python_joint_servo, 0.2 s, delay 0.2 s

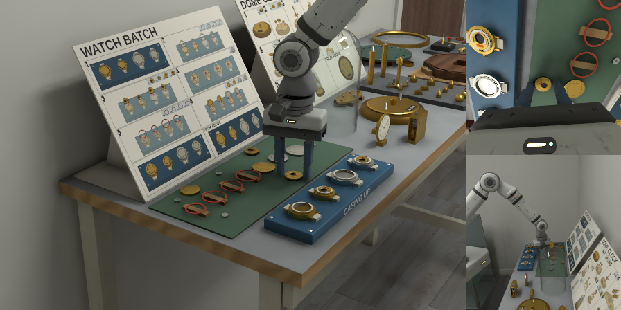R joints -34 41 103 0 37 91, 506 298 21, -1 0 -100, 85 53 -1, 41. Torso joints 530. Camera -326 1073 565, 73 -55 -41, -61 -80 -1
arm.servo_j([-0.588, 0.707, 1.797, 0.005, 0.648, 1.594])
arm.gripper.move(0.041)
torso.move(0.530)

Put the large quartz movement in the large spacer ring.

arm.servo_j([-0.588, 0.709, 1.800, 0.005, 0.644, 1.594])
arm.gripper.move(0.033)
